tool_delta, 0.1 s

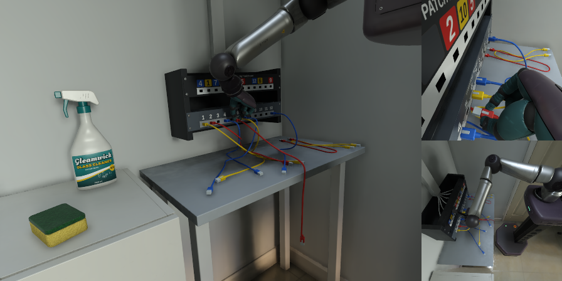R 93 92 831, -22 85 49, 91 0 41, 2, tips 15 35 125, 16 58 126, 6 45 62, -10 43 56, -22 42 51. Base. Camera 1031, -2 20 98, 100 8 0

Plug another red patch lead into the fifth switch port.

R500500500500500500498t501512496i502488496m500500500r500500500l501500500 B500500500
